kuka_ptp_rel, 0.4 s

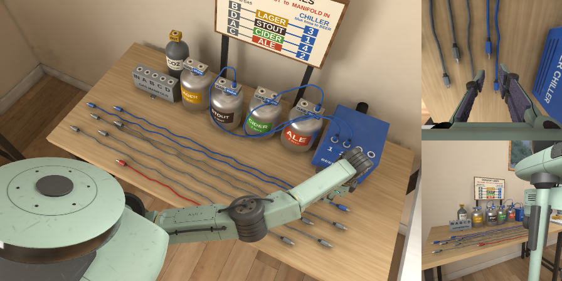R joints 70 111 -117 45 -56 87 -121, 668 -520 866, 0 0 -100, 100 0 0, 28. Torso joints 574. Base. Camera 80 -339 1950, 47 23 -85, 46 -89 1

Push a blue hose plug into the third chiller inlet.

PTP_REL {A1 0.10, A2 0.17, A3 0.02, A4 0.39, A5 0.00, A6 -0.10, A7 0.23}
SET_base({forward 11.1, left -62.1, turn_left -0.01})
